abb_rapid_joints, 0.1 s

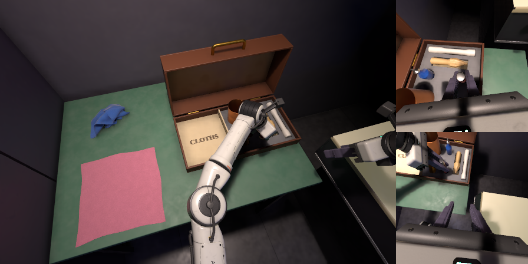R joints 139 35 -115 95 -65 77 -141, 518 -158 1021, 37 9 -93, 24 -97 0, 50. L joints 100 7 -99 41 -62 64 -31, 684 -8 887, 26 -47 -84, -88 -48 0, 21. Torso joints 208. Base. Camera 253 280 1584, 53 -1 -85, -3 -100 -1
T_ROB_R: MoveAbsJ [139.2,35.4,-114.6,94.8,-65.1,77.1,-140.9], vmax, fine, tool0;
T_ROB_R: g_MoveTo 50.2;
T_ROB_L: MoveAbsJ [100.4,7.3,-98.7,41.0,-61.6,64.5,-31.2], vmax, fine, tool0;
T_ROB_L: g_MoveTo 20.6;
Set_torso [207.5];
Set_base [0.0,0.0,0.0];

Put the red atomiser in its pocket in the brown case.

T_ROB_L: MoveAbsJ [99.2,10.8,-97.8,46.0,-61.6,60.3,-30.8], vmax, fine, tool0;
T_ROB_L: g_MoveTo 0.0;
